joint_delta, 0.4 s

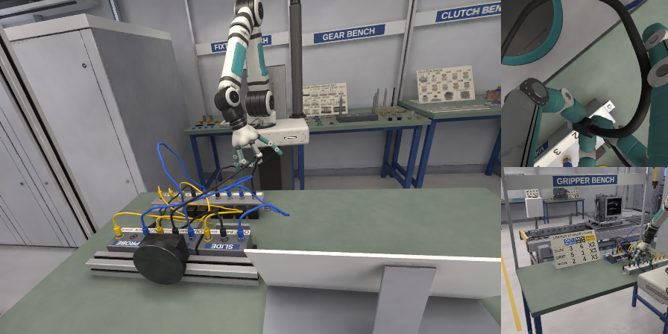R joints 15 -2 142 25 46 -31, 370 -4 135, 2 31 -95, 100 -6 0, 10, tips 0 -13 131, 89 -29 145, 7 10 132, -5 13 132, -88 -29 145. Torso joints 659. Base. Camera 1152 87 473, -90 -14 -41, -10 99 -11

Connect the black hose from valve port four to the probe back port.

R684518436445598376490t500510493i500500500m495493493r504490493l500500500 B500500500
